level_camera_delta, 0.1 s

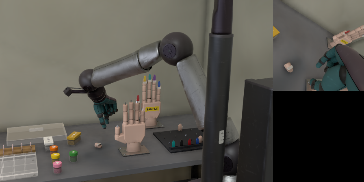R -117 501 1346, 18 98 1, 16 -4 99, 16, tips 15 25 124, 15 69 126, 7 44 74, -10 40 66, -22 39 59. Camera 616, 0 27 96, 100 -1 0

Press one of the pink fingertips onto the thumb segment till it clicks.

R483534511502532520499t500500500i500500500m500500500r500500500l500500500
